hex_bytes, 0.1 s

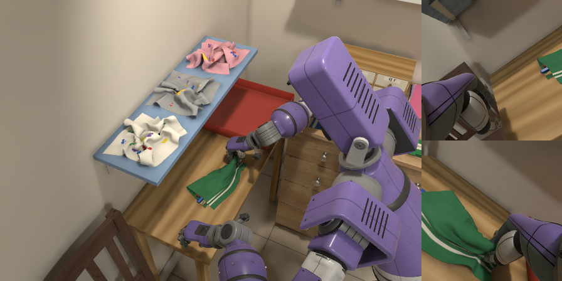R 44 1145 947, -5 100 2, -89 -6 46, 0, tips 15 37 126, 21 52 126, 4 52 127, -13 47 121. L -92 1095 590, -18 98 10, 87 21 -44, 24, tips 15 -28 124, 21 -66 125, 4 -66 125, -12 -67 122. Base. Camera 1168, -3 73 68, 100 4 0

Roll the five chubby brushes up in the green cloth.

7B281C7FF7FF8017E4FFF800800800800800800800800800800800800800800800800800800C1C800800800800800800800800800800800800800800800
